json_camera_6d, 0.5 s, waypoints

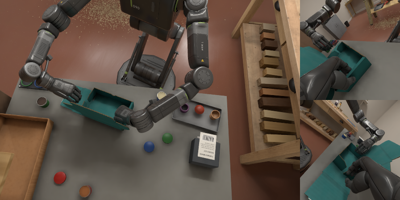R -366 -21 999, 12 46 88, 96 16 -21, 12, tips 16 35 122, 21 60 124, 4 64 124, -12 66 122, -27 68 109. L -115 85 994, -5 38 92, 80 57 -19, 2, tips 19 -39 124, 21 -58 126, 3 -54 124, -12 -50 121, -28 -53 109. Base. Camera 1009, 4 -38 -92
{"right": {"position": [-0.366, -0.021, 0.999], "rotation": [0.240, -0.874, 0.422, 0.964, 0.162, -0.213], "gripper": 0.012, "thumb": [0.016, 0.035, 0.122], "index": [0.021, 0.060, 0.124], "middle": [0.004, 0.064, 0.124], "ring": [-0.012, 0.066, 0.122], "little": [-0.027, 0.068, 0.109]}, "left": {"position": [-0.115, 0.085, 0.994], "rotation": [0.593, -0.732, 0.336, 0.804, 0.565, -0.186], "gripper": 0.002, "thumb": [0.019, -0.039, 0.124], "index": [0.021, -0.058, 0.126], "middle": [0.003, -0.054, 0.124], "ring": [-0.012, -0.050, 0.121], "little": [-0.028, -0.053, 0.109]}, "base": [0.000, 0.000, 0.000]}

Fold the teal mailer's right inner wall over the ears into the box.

{"right": {"position": [-0.323, 0.016, 1.035], "rotation": [0.241, -0.874, 0.423, 0.963, 0.162, -0.215], "gripper": 0.022, "thumb": [0.015, 0.029, 0.124], "index": [0.021, 0.066, 0.125], "middle": [0.004, 0.066, 0.125], "ring": [-0.012, 0.066, 0.122], "little": [-0.027, 0.068, 0.109]}, "left": {"position": [-0.115, 0.088, 1.006], "rotation": [0.594, -0.734, 0.330, 0.803, 0.565, -0.192], "gripper": 0.000, "thumb": [0.020, -0.072, 0.107], "index": [0.020, -0.039, 0.118], "middle": [0.004, -0.047, 0.121], "ring": [-0.012, -0.048, 0.120], "little": [-0.028, -0.052, 0.109]}, "base": [0.000, 0.000, 0.001]}
